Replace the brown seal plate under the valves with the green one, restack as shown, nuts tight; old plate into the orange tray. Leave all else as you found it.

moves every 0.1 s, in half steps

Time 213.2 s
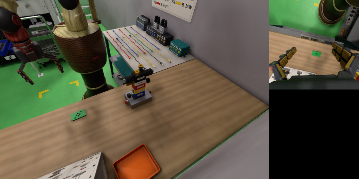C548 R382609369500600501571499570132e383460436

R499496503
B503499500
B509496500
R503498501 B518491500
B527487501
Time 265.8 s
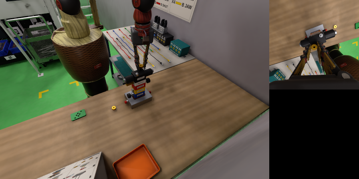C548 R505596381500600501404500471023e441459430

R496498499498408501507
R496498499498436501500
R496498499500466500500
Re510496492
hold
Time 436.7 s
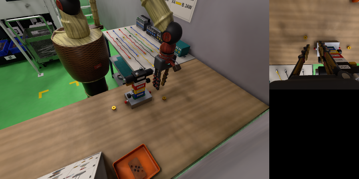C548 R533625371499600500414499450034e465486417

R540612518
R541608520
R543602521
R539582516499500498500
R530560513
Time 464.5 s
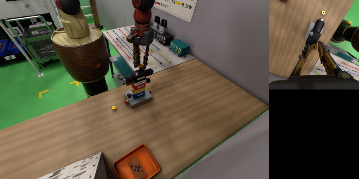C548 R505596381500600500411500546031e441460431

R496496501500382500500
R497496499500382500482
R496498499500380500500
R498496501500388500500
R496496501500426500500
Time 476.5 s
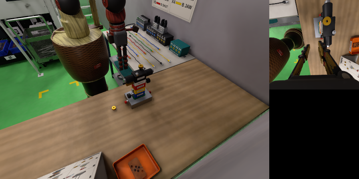C548 R478599382501600501545500411034e426454435

R429590478499460503500
R440598472499460503500
R451600464498458501500
R461602456498458501500
R472602450498460501500
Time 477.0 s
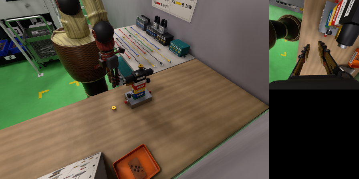C548 R466624373500600501573501432034e431465420

R482602443498460501500
R490600440497460499500
R497596436497460499500
R499584441497464499500
R502566451496472499500
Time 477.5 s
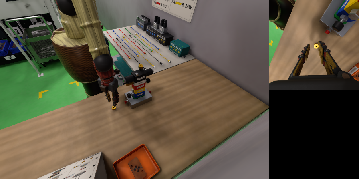C548 R464649358500600502591501460034e437485400

R501540468496482499500
R504516486
R501500497497496499500
Re503512503
R500496500500500500500
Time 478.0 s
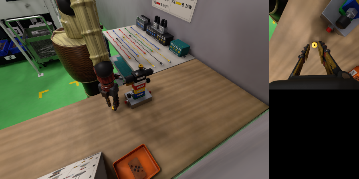C548 R464653355500600500594500466034e438490397

hold
R500498500
hold
hold
R501496502
R501496504
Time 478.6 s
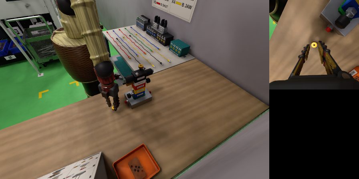C548 R465653355500600500594500465034e438490397

hold
hold
hold
R499510503
R499522503500500500480
R499528503
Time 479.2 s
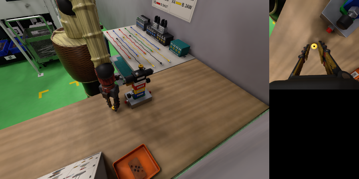C548 R465656355500600500594500465034e439492396

R500522500
R499512503
R499502503
hold
hold
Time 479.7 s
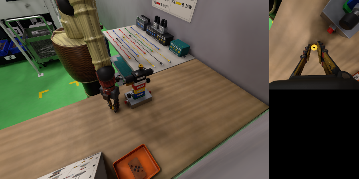C548 R465659355500600500594500465024e440495395

hold
hold
hold
R499472503
R499446503
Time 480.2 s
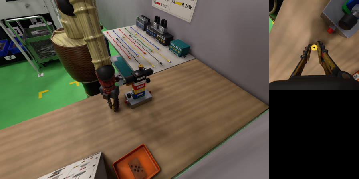C548 R465656355500600500594500465023e440494395

R500416500
R497406503500498500500
R497402503500486500500
R498406507501474502500
R501406510501466502500
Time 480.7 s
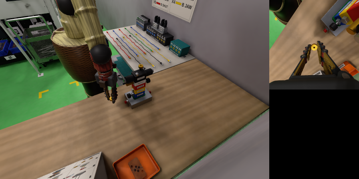C548 R465634356500600499597500476023e434478405

R506402513501462502500
R512400517500460500500
R518400521503460501500
R527404522503460501500
R537406521503460501500
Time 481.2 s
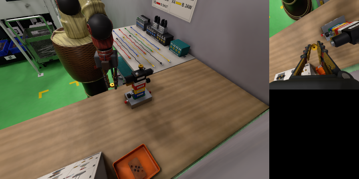C548 R469610360500600499599500510023e429464418

R548414523500460500500
R557422525500460500500
R571434526500460500500
R579448526502460499500
R589466524502460499500
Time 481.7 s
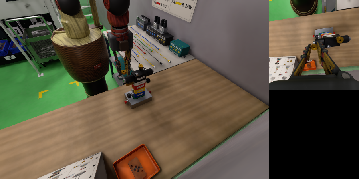C548 R486594366500600500590500543023e430458427

R586484523502462499500
R572496517500470500500
R551500512499472498500
R523500507499444498500
R505496502499408498500
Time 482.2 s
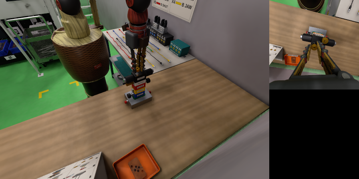C548 R500594370500600499566501575023e438460427

R494498500500388500500
R494498500500386500500
R498498501501386502500
R498496501500384500500
R498496501498384501500
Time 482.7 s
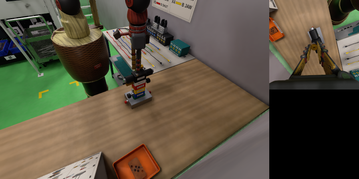C548 R500594370500600500473500596023e438460427

R496496499498384501500
R496496501498384501500
R496496499500390500500
R497498499500426500500
R497498499500466500500
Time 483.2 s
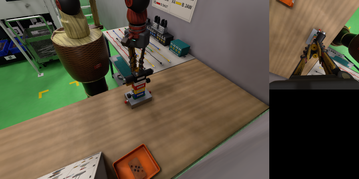C548 R500594370500600500411500545023e438460427

R498496501500490500500
hold
R496496501
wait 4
R496496499
hold
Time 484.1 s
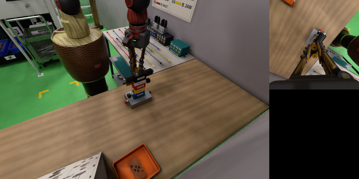C548 R500594370500600500410500543023e438460427

hold
R496496499
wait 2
R497504499
R497512499
R497516499
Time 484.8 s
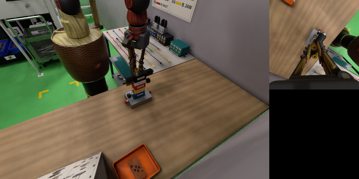C548 R500595369500600500410500543023e438461426

R497514499
hold
hold
R496502499499544498500
R496502499499588498500
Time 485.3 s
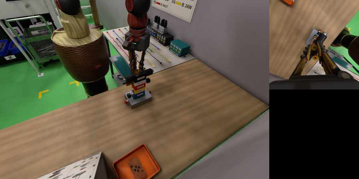C548 R500597369500600500414500551023e439462425

R496502499499612498500
R496502501499614498500
R496502501501616497500
R496502501501618497500
R496502499499616498500
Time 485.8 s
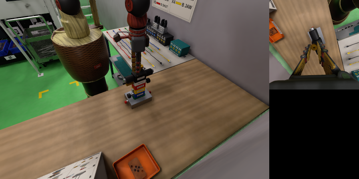C548 R500597369500600500495500600023e439462425

R496502499500616500500
R496502499501616497500
R496500499501616497500
R496500499499616498500
R497500499500616500500
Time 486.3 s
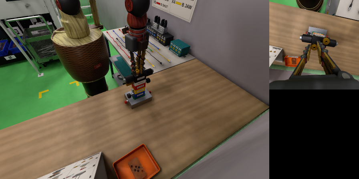C548 R500597369500600500581500559023e439462426

R497498499501616497500
R497498499501616497500
R497498499499616498500
R497496499499616498500
R497496499499616498500
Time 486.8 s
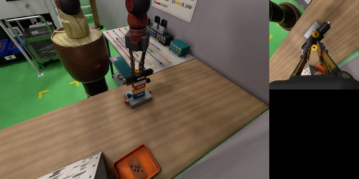C548 R500597370500600500593500464023e439462425

R496496499499616498500
R496494499499616498500
R496494499499616498500
R496494499499616498500
R496492499499616498500
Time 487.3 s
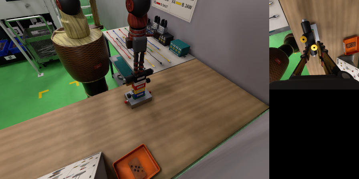C548 R500597370499600500520500402023e439462426

R496492499499616498500
R496492499499608498500
R496492499499570498500
R496492499499530498500
hold
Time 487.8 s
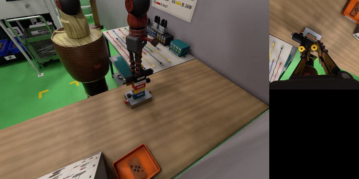C548 R500597370500600500451500413023e439461426

hold
R496492499500500500510
R496492499500500500508
hold
hold
hold
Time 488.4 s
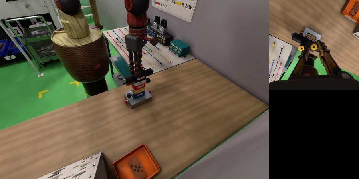C548 R500596369500600500450500413033e439461426

hold
R498498501500492500500
R497496499500454500500
R496496499500410500500
R496496499498386501500
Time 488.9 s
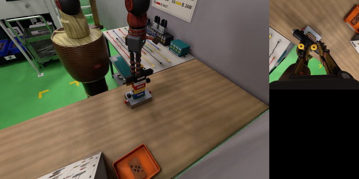C548 R500596369500600500478500402031e439461426

R496498501498380501500
R498498501500380500500
R496498501500380500500
R496496499500380500500
R496496499498380501500
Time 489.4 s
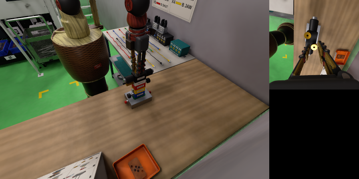C548 R500596369500600500573500432031e439461426

R497496499498380501500
R498498501500380500500
R496498501501380502500
R496496499499382503500
R498496501498382501500
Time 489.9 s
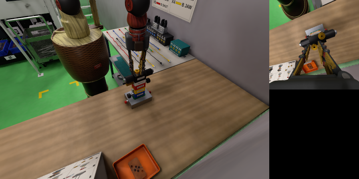C548 R500596369500600500596500529031e439461426

R498496501500380500500
R496498501500380500500
R496498499500380500500
R496498499500380500500
R497496499498380501500
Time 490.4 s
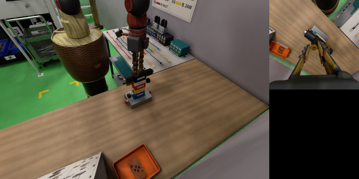C548 R500596369500600500524500597031e439461426

R498496501498380501500
R498496501498380501500
R496498501500380500500
R496498499500380500500
R496498499500382500500
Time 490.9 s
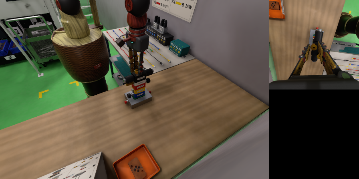C548 R500597369500600500428500570031e439461426

R497496499498382501500
R498496501498380501500
R498496501498380501483
R496498501500380500500
R496496501500388500500
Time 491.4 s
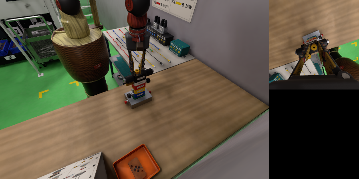C548 R500596369500600500404500474031e439461426

R496496499500426500500
hold
R496498499500494500500
hold
hold
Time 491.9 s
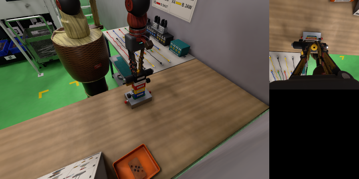C548 R500596369500600500418500443024e439461426

hold
hold
R496498499500546500500
R496498499500592500500
R496496499500616500500
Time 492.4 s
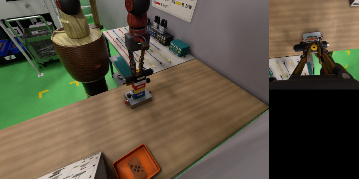C548 R500596369500600500405500469023e439461426

R496496499500618500500
R496496499502618499500
R496496499501620497500
R496496499499618498500
R496496499500618500500
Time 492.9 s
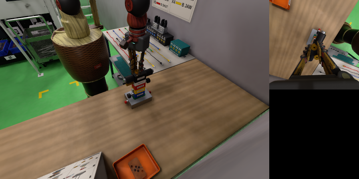C548 R500597369500600500424500565023e439461426

R496496499500618500500
R496496501499616498500
R496496501499616498500
R496496499501616497500
R496496499502618499500
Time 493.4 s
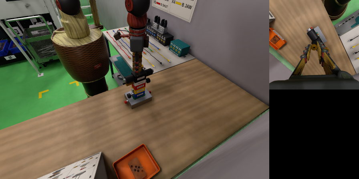C548 R500597369500600500514500599023e439461426

R496496499502618499500
R497496499502616499500
R497496499501616497500
R497496499499616498500
R497496499499616498500
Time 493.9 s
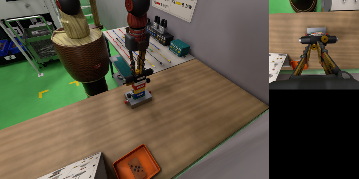C548 R500597369500600500592500540023e439462426

R497496499499616498500
R497496499501618497500
R497496499501618497500
R496496499499616498500
R496496499499616498500
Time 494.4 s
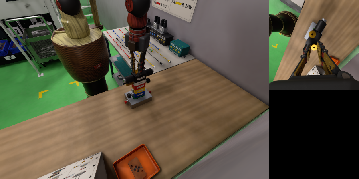C548 R500597370500600500583501444023e439462425

R496496499499616498500
R496496499499616498500
R496496499499616498500
R496496499499618498500
R496494499499614498510
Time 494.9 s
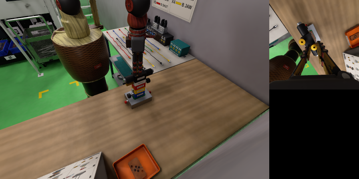C548 R500597370500600500496500400023e439461425

R496494499500592500508
R496494499500564500500
R496496499500534500500
hold
R498498501
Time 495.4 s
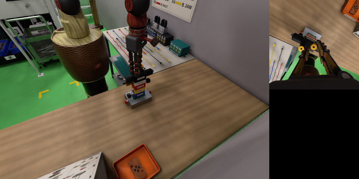C548 R500596369500600500449500414031e439462425

hold
hold
hold
hold
R496496499500456500500
R496496499500414500500
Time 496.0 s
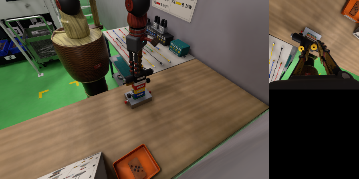C548 R500596369500600500457500410031e439461425

R496498501500390500500
R498498501500388500500
R498496501500388500500
R497496499500388500500
R496496499500388500500
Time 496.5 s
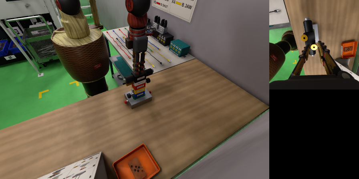C548 R500596369500600500550500413031e439462425

R496498499500388500500
R496496501500388500500
R496498501498388501500
R498496501498388501500
R498496501500388500500
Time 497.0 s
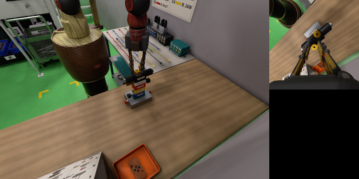C548 R500597369500600500600500492031e439461426

R497496499500388500500
R496498499500388500500
R496498499500388500500
R496496501500388500500
R498496501498388501500
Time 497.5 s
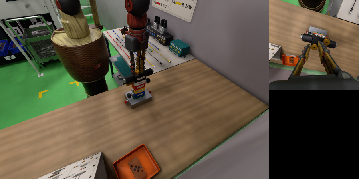C548 R500597369500600500562500578031e439461425

R498496501498388501500
R496496501500388500500
R496496499500388500500
R496498499500388500500
R497498499498388501500
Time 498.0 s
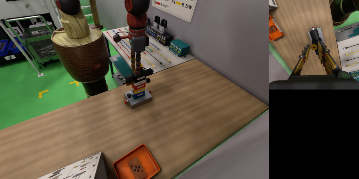C548 R500596369500600500470500595031e439461425

R498496501498388501500
R498496501498388501500
R496496501500388500500
R496498499500388500500
R496496499500388500500
